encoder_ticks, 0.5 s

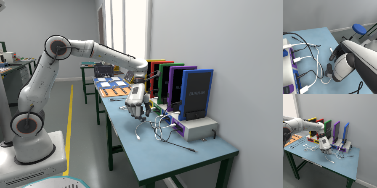R joints 2 20 90 -58 103 125, 596 -141 60, 30 -13 -94, -82 -54 -19, 4, tips 24 48 155, 25 86 157, 9 61 105, -14 57 94, -30 55 85. Torso joints 272. Base. Camera 187 -812 452, 47 83 -30, 88 -48 2
2070,2277,3072,1386,3225,3466,4,24,48,155,25,86,157,9,61,105,-14,57,94,-30,55,85,272,0,0,2048

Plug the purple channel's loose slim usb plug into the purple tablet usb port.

2101,2327,3022,1338,3423,3528,4,24,48,154,25,84,157,8,61,105,-14,56,93,-29,55,85,272,0,0,2048
